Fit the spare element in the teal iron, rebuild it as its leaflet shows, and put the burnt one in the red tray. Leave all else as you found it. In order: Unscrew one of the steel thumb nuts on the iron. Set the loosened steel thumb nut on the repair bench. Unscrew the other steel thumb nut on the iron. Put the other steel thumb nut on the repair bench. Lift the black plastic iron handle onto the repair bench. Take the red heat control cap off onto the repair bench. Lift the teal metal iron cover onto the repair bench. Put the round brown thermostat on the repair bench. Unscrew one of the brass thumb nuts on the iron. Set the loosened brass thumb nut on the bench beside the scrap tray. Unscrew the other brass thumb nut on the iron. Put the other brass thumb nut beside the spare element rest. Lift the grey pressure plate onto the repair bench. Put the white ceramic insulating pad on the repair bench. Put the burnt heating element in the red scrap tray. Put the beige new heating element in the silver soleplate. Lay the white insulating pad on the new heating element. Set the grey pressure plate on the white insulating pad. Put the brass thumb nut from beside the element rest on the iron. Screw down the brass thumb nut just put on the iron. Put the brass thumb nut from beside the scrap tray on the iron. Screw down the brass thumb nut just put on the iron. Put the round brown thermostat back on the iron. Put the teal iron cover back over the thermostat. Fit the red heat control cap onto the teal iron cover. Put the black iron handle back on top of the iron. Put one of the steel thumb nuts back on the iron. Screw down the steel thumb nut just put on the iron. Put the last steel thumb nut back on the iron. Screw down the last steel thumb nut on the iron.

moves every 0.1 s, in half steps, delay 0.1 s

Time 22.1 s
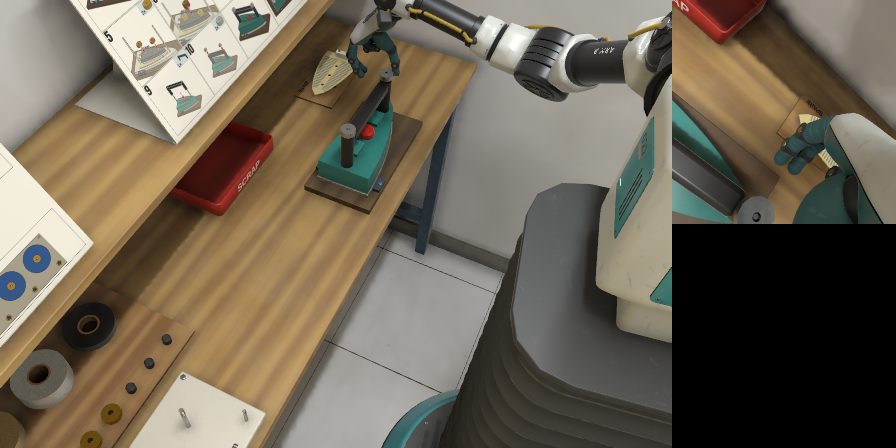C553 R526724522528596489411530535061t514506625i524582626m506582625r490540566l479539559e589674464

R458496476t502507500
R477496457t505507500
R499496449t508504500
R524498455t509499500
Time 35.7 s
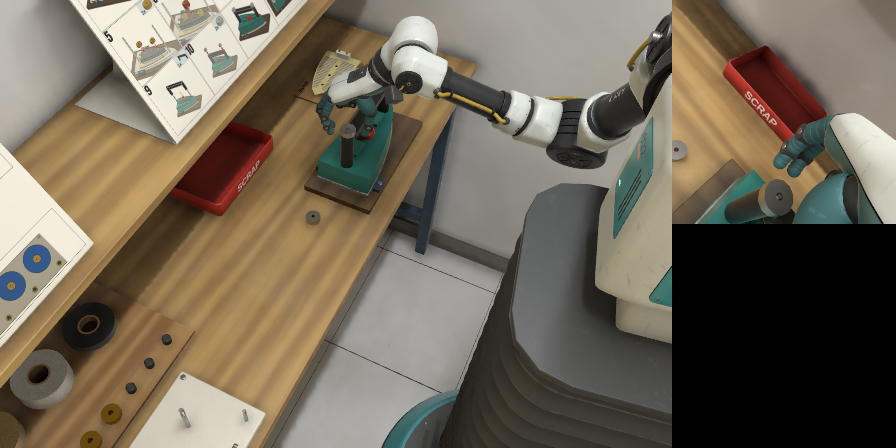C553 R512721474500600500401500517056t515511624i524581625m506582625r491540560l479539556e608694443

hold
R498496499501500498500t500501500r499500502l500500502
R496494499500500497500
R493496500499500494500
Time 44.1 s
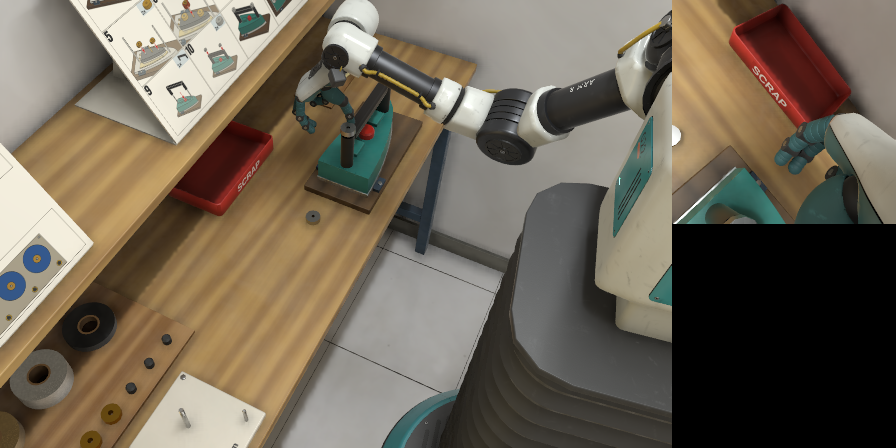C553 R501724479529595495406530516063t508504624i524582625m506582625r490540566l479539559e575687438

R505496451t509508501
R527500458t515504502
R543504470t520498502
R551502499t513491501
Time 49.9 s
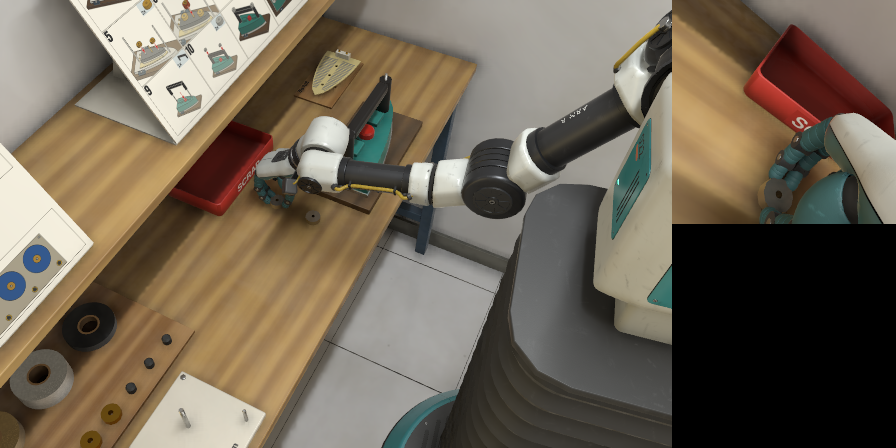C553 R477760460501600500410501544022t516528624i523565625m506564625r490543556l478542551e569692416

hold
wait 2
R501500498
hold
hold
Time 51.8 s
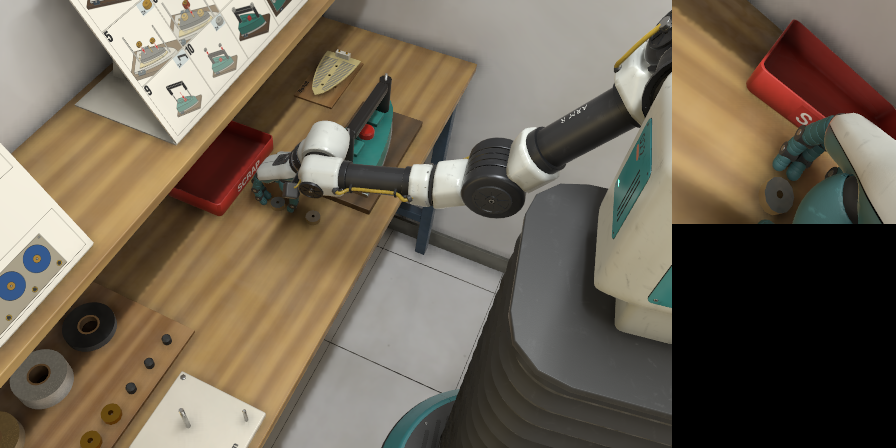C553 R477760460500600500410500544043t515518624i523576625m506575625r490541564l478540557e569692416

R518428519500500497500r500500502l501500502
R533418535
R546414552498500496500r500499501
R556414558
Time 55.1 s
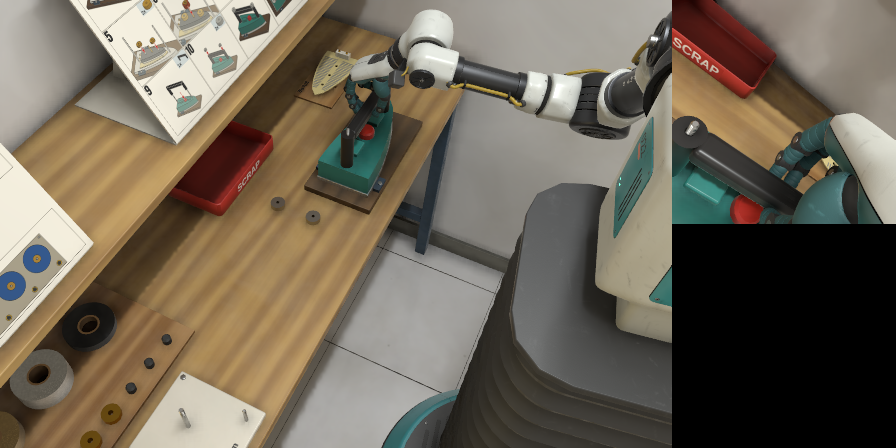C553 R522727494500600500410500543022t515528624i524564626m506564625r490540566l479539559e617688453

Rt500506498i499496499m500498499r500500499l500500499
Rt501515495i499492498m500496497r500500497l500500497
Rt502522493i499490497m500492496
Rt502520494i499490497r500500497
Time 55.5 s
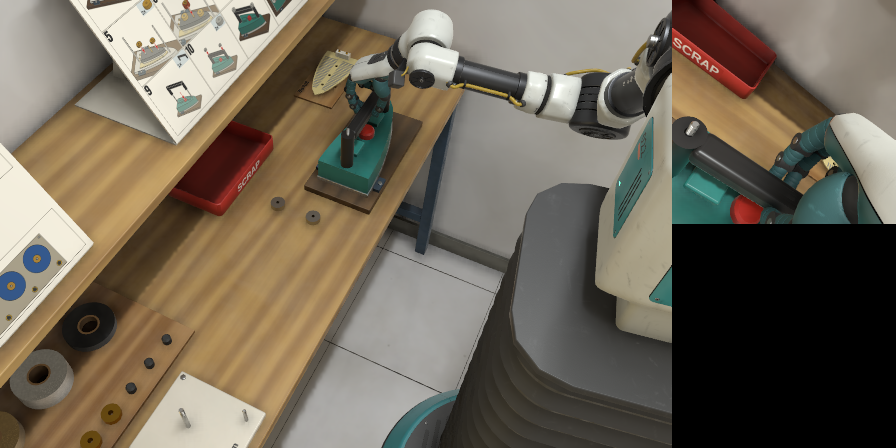C553 R522727494500600500410500543020t515529624i523563626m506564625r490540564l479539558e617688453

R500496497t502520493i498488496m499490496r500500497l501501498
R500490497l501501498
R500482497r500500497l501501498
R500470497t502520494r500500497l500500498
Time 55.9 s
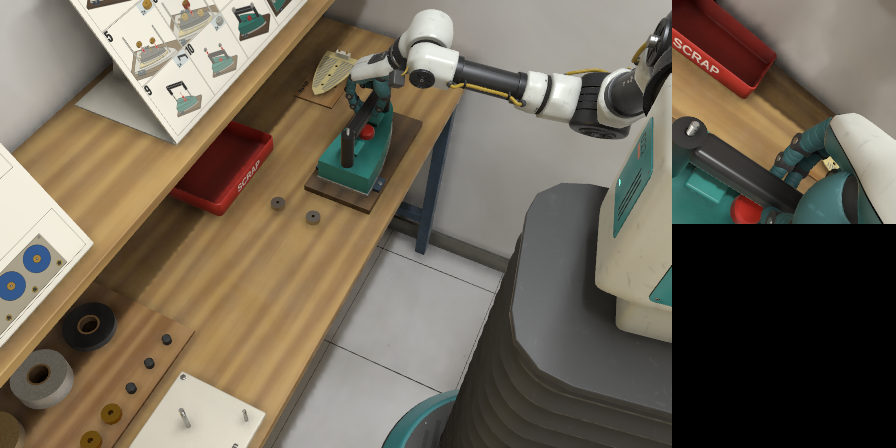C553 R522726494500600500410500543019t515529624i523563625m506563625r490540561l479540555e617687454

R500458497
R500448497r500501497l500500498
R498444499
R500444497
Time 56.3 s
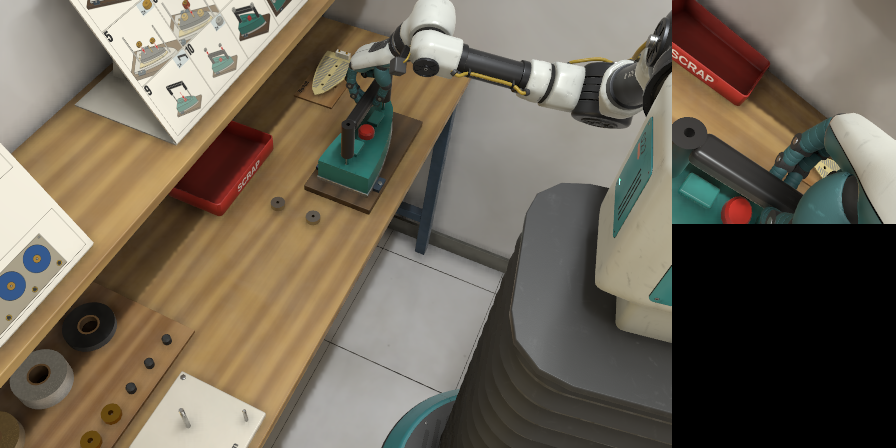C553 R522718494500600500410500543019t515529624i523563625m506563625r490541558l479541552e618684458

R500444497r499501499l500501499
R500444497
R498446499
R500448497t502521493r500501499
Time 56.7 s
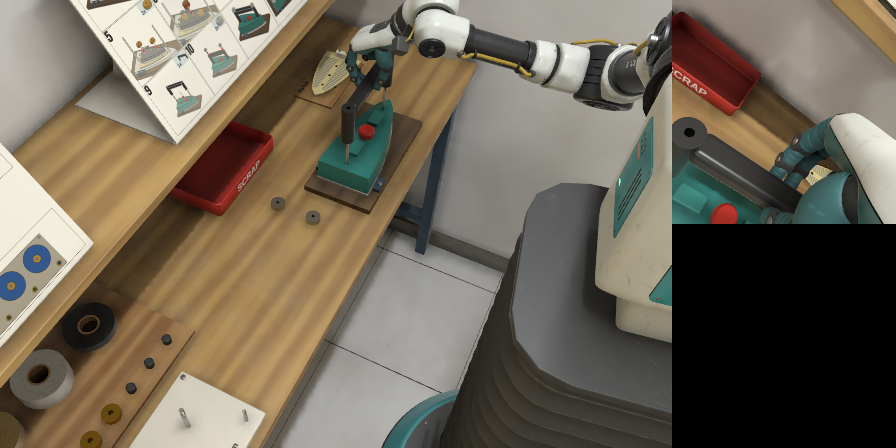C553 R522708494500600500410500543019t515529624i523563625m506563625r490542557l478541552e619679463

R500452497
R500468497
hold
hold
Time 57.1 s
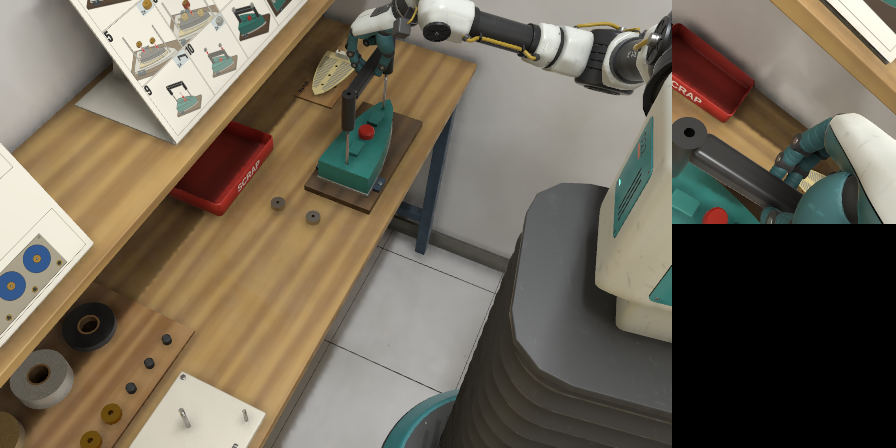C553 R522702494500600500410500543019t515529624i523563625m506563625r490542556l478542551e619675466

hold
hold
R488498483500494500500
R475502466500486500500
R462514448500478500500
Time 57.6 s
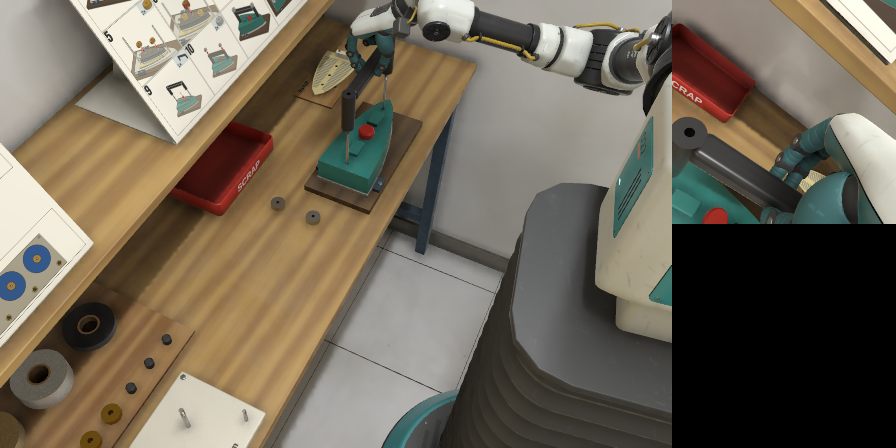C553 R521702494500600500409500542019t515529624i523563625m506563625r490542556l478542551e618676465

R453524439500474500500
R447534432500472500500
R447536432500470500500
R448538433500470500500
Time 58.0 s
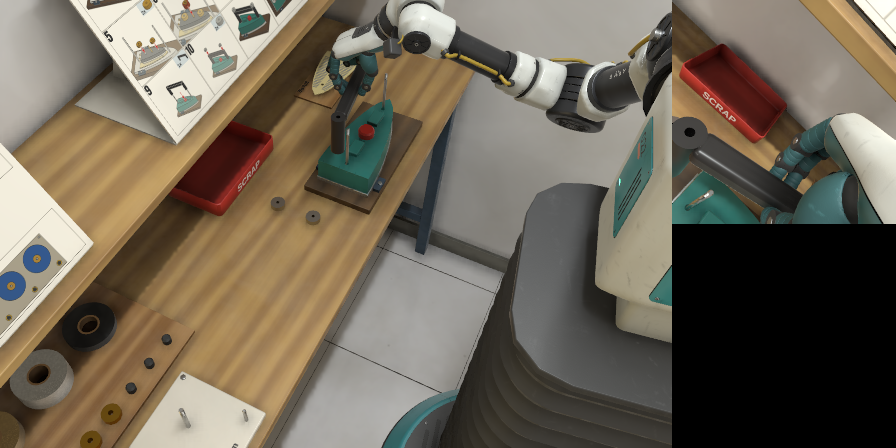C553 R511708481500600500403500524019t515529624i523563625m506563625r490542556l478542551e603690450

R450538434500472500500
R448540433500472500500
R450536434500472500500
R456530442500476500500
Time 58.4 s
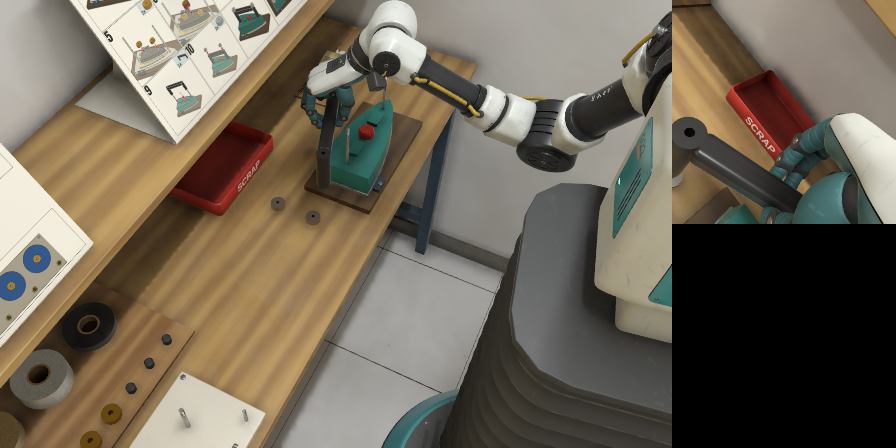C553 R500716468501600500400501504019t515529624i523563625m506563625r490542556l478542551e591695437

R467524455500480500500
R481510475
R494502491499496502500
hold
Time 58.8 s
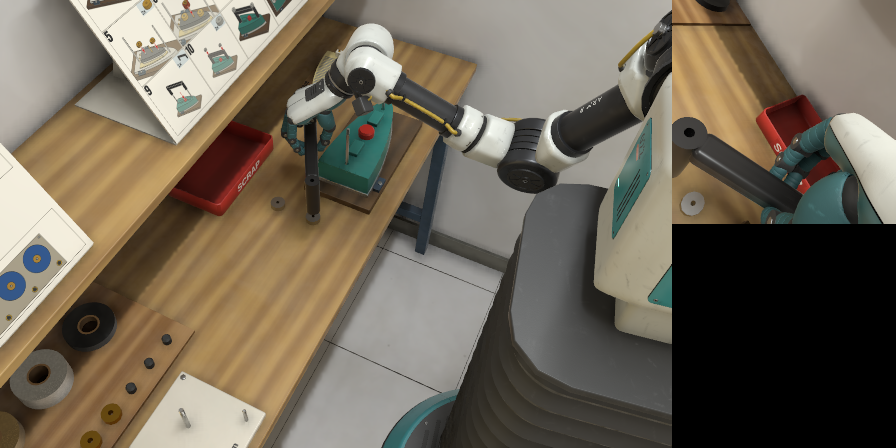C553 R494721461501600500400501493019t515529624i523563625m506563625r490542556l478542551e586695431

hold
R502494497
B500504500
B501517502
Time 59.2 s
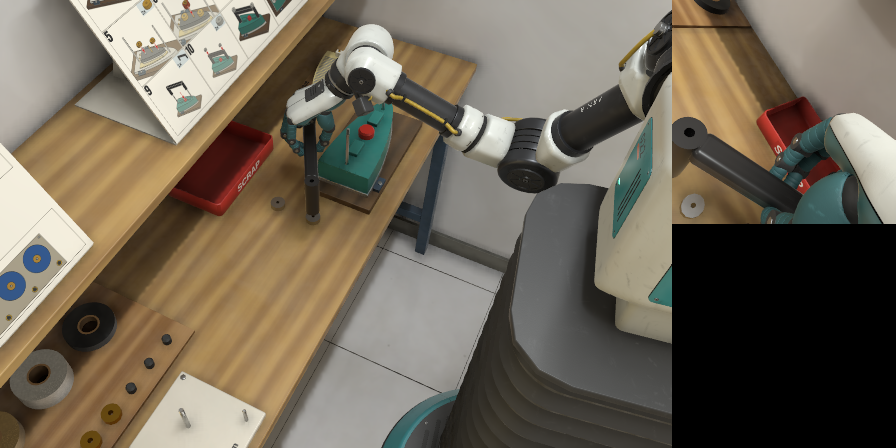C553 R494721461500600499400500492019t515529624i523563625m506563625r490542556l478542551e586695432

B501532503
R497492485503500500500 B501542504
B501543505
R501494496 B501536504
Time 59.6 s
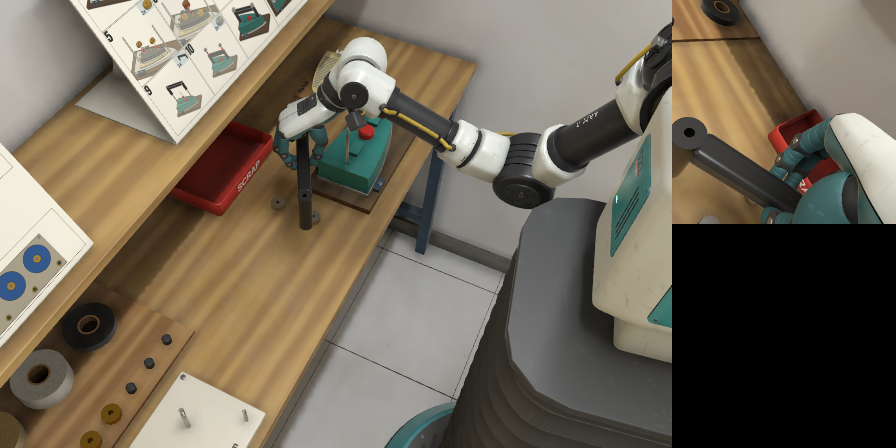C553 R489721446501600500400501491019t515529624i523563625m506563625r490542556l478542551e580696415

B501521502
hold
hold
hold
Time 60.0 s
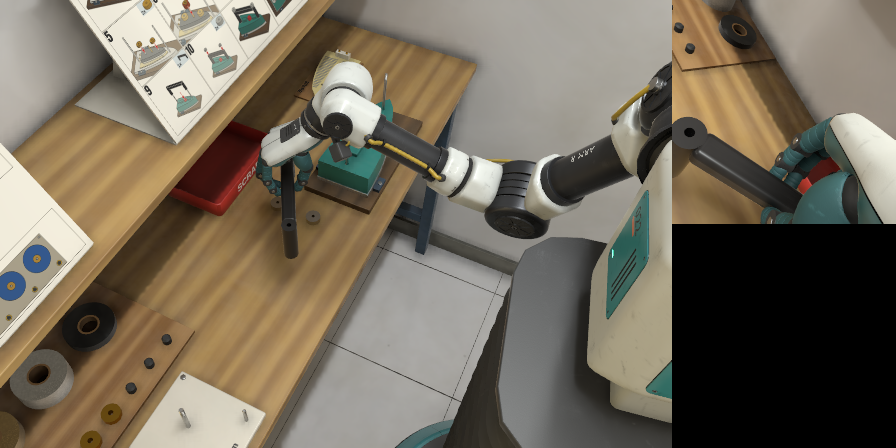C553 R486721438501600500400501491019t515529624i523563625m506563625r490542556l478542551e579695412

hold
hold
hold
hold
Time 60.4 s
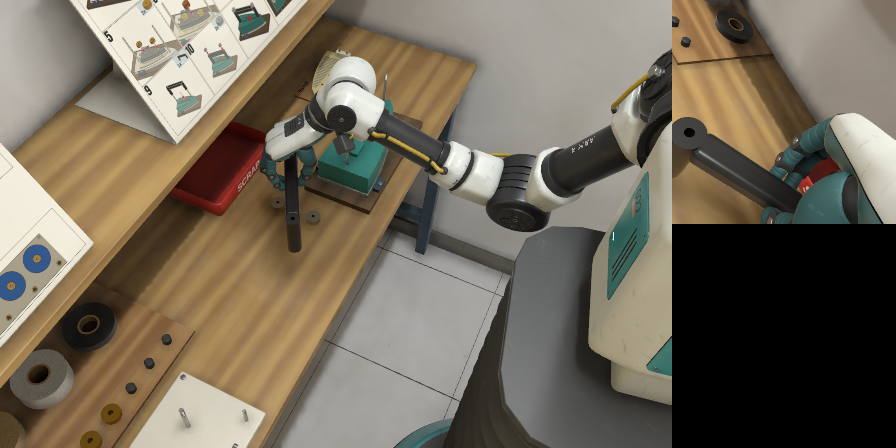C553 R486721439501600500400501491019t515529624i523563625m506563625r490542556l478542551e578696410

hold
hold
hold
R499496494
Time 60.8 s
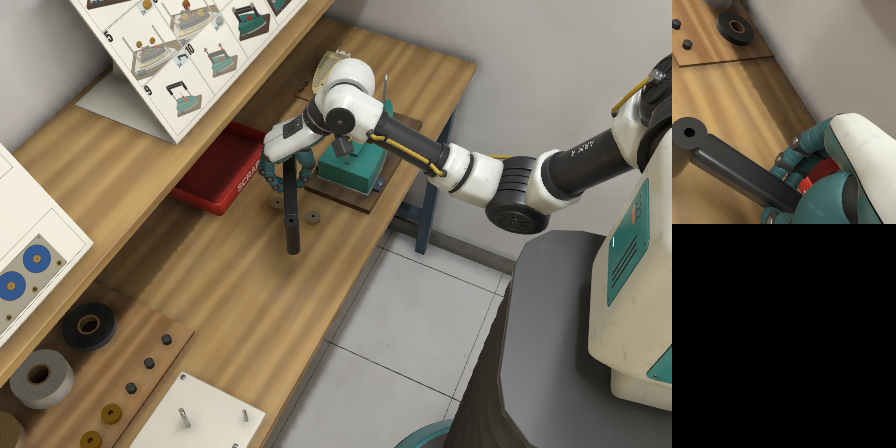C553 R486721439501600500400501491019t515529624i523563625m506563625r490542556l478542551e579695411

R487504478500492500500
R473514459502484501500
R460524444502478501500
R451530435502474501500
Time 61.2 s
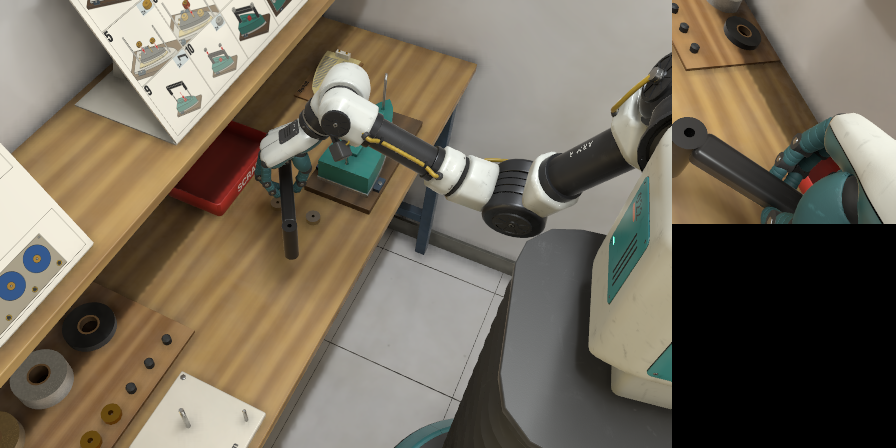C553 R483723434500600500401500484019t515529624i523563625m506563625r490542556l478542551e574695406

R448532430500472500500i499489497r500501499l500500499
R448532430500472500500
R448530430499472502500
R451530432500472503500
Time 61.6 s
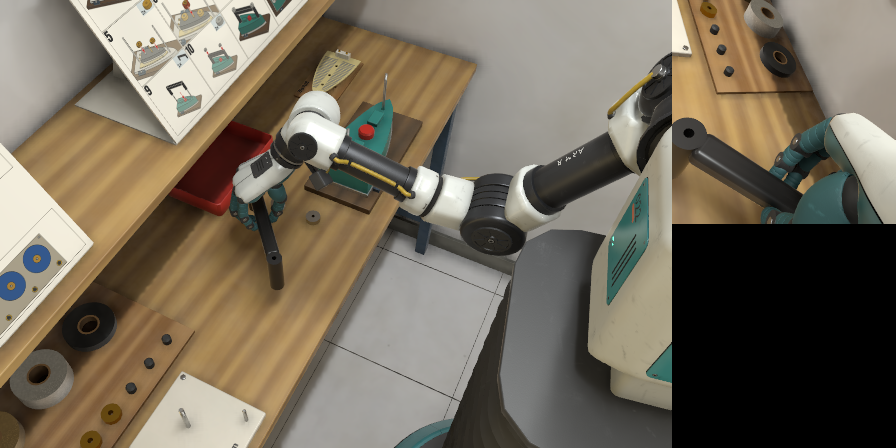C553 R472731421501600500406501466019t515529624i524563626m506563625r490543555l478542551e563692397

R451532432502472501500
R451532435500472500500
R462532451498478499500
R479530469498484499500
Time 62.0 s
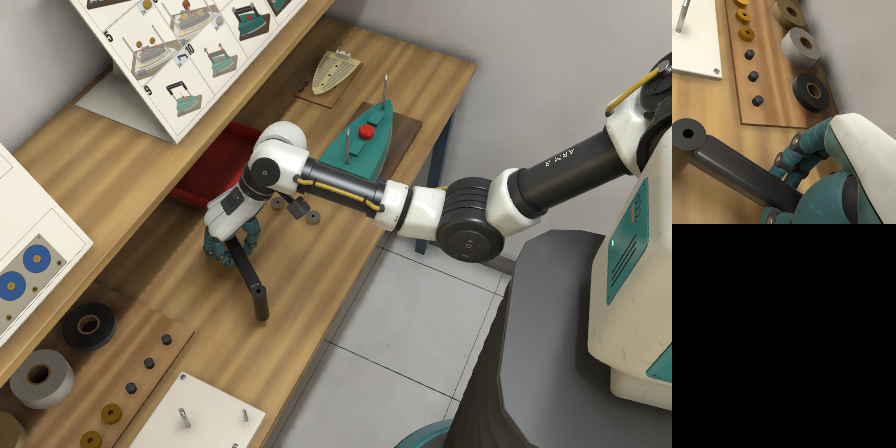C553 R462738408501600500415500448019t515529624i524563626m506563625r490543555l478542551e552686393

R492530487500490500500
R499526494
R502518497
hold
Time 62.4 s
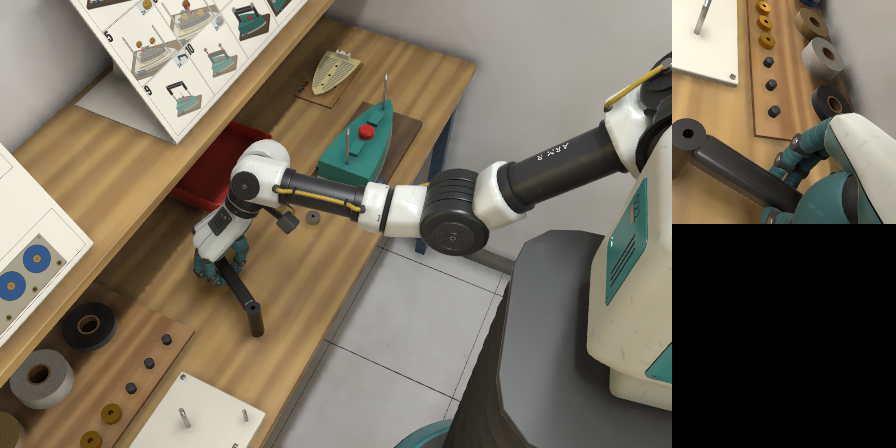C553 R460745406501600500418501443019t515529624i524563626m506563625r490543555l478542551e550684393

hold
R501496498
hold
hold
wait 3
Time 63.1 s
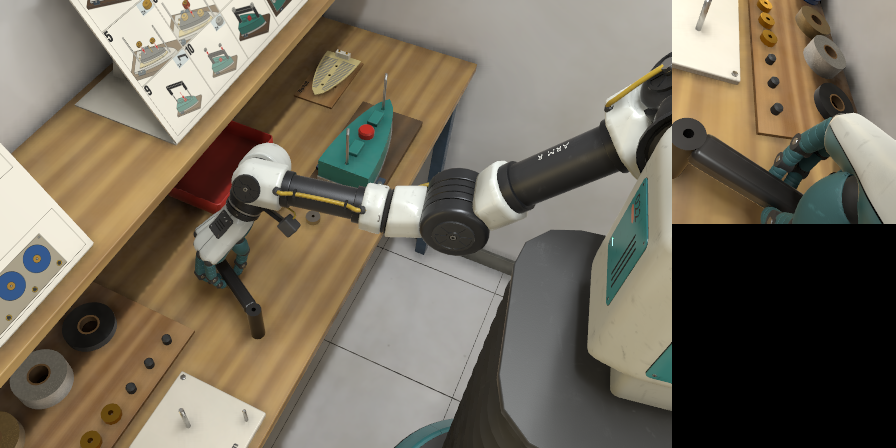C553 R460745406501600500418500443019t515529624i524563626m506563625r490543555l478542551e550684393

R504498498t501511497i499494498m500495498
Rt501500500i500499500m500499500
Rt500498500i500502500m500502500
Rt500496500i500504500m500504500
R501498498t500492500i500511500m500510500r500499502l500499501
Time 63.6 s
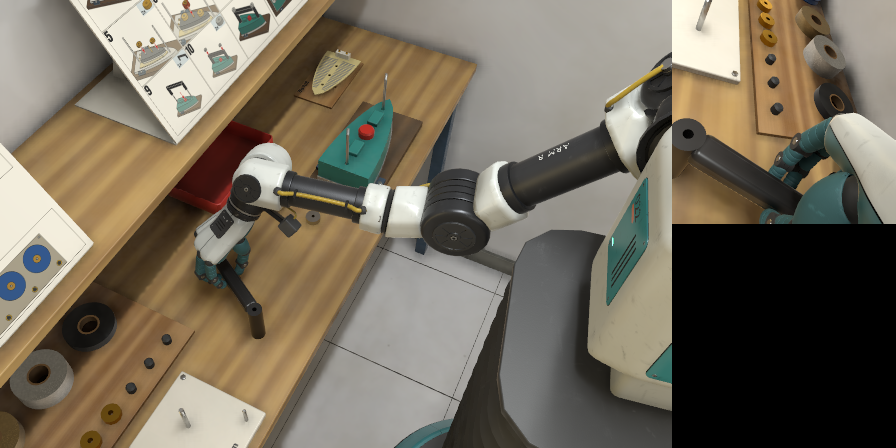C553 R460745406501600500418500443024t515526624i524565626m506565625r490543555l478542551e550684393

Rt500492500i500510500m500509500r500498506l501498505
Rt500496500i500506500m500506500r500499504l500499504
Rr500498504l501498504
Rr500499505l501499504
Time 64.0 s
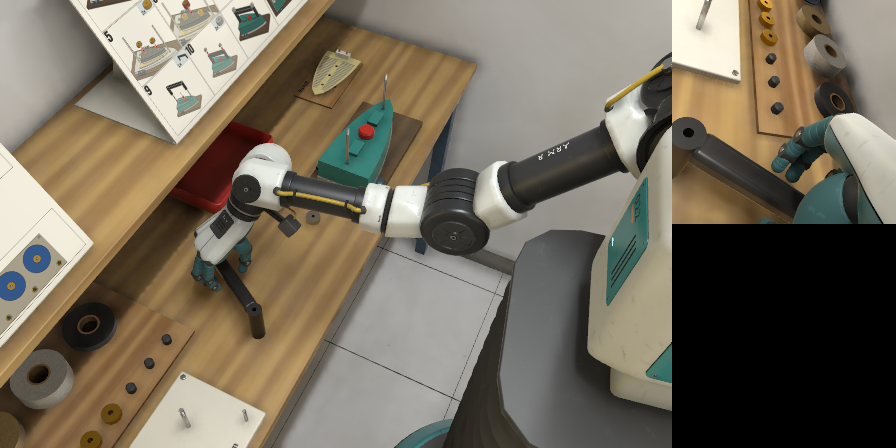C553 R460746406501600500418501443039t515520624i524574626m506574625r490541560l478540555e550684393

hold
R502488497r500500504l500501503
R502474497l500500501
R502464497l500500501
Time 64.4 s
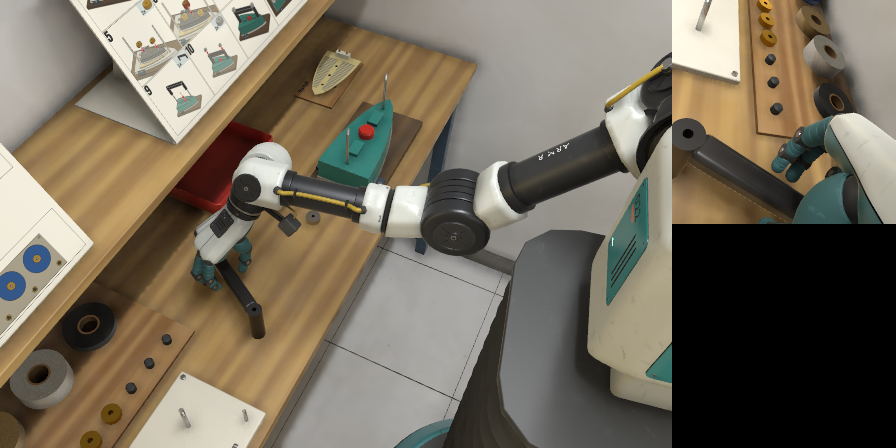C553 R460744406501600500418500443039t515520624i524574626m506574625r490540565l479539559e551684393

R501462498
R501470498
hold
hold
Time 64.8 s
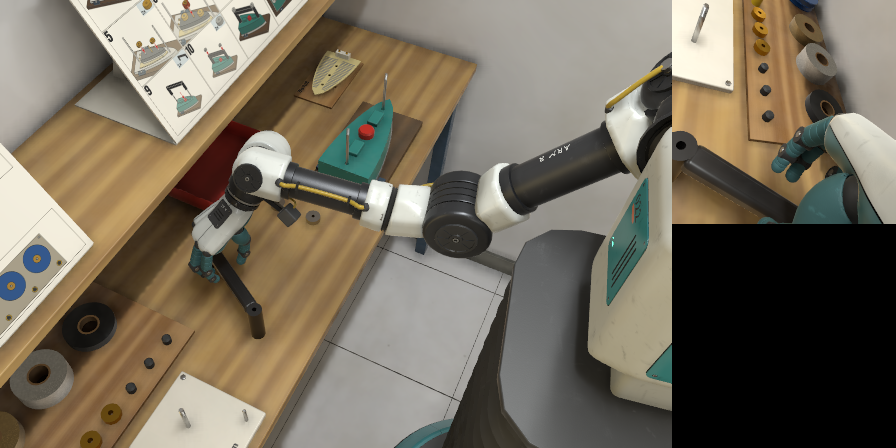C553 R460739406501600500418500443039t515520624i524574626m506574625r490540566l479539559e551685392

hold
R515488517500508500500t500496500i500504499m500504500
R533480540500516500500
R553474566502524501500t500496500
R563474578502528501500i500501500
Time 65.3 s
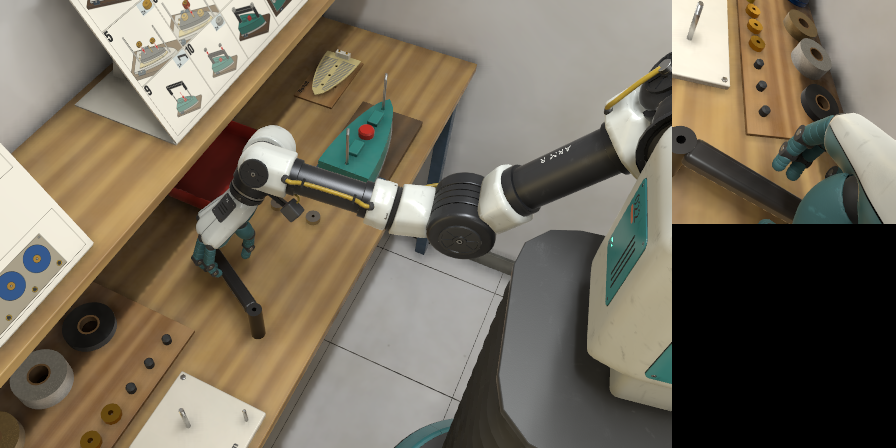C553 R464736411501600500414500449045t515517624i524577625m506577625r490540566l479539559e557689395

R570476586502530501500
R569480588500530500500
R569482588501530498500
R569482588501530498500
